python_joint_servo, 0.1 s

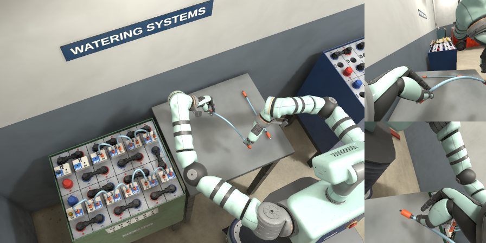R joints 81 24 -48 99 119 -95 -7, 404 89 1022, 16 5 -99, -46 89 -3, 5, tips 12 27 104, 13 51 106, 5 37 62. L joints 78 48 -39 56 152 -109 10, 578 176 1055, -44 -31 -84, -50 86 -6, 0, tips 12 -32 105, 13 -47 107, 5 -38 52. Torso joints 228. Base. Camera 9 626 2394, 39 -21 -90, -44 -90 2
right.servo_j([1.415, 0.427, -0.830, 1.728, 2.076, -1.665, -0.118])
right.gripper.move(0.005)
right.move_thumb(0.012, 0.027, 0.104)
right.move_index(0.013, 0.051, 0.106)
right.move_middle(0.005, 0.037, 0.062)
left.servo_j([1.359, 0.844, -0.684, 0.986, 2.648, -1.896, 0.173])
left.gripper.move(0.000)
left.move_thumb(0.012, -0.032, 0.105)
left.move_index(0.013, -0.047, 0.107)
left.move_middle(0.005, -0.038, 0.052)
torso.move(0.228)
base.move(0.000, 0.000, 0.000)

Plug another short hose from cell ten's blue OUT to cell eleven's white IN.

right.servo_j([1.410, 0.428, -0.826, 1.718, 2.076, -1.662, -0.128])
right.move_index(0.013, 0.052, 0.106)
right.move_middle(0.006, 0.037, 0.062)
left.servo_j([1.360, 0.843, -0.685, 0.984, 2.649, -1.897, 0.174])
left.move_thumb(0.016, -0.059, 0.093)
left.move_index(0.019, -0.019, 0.093)
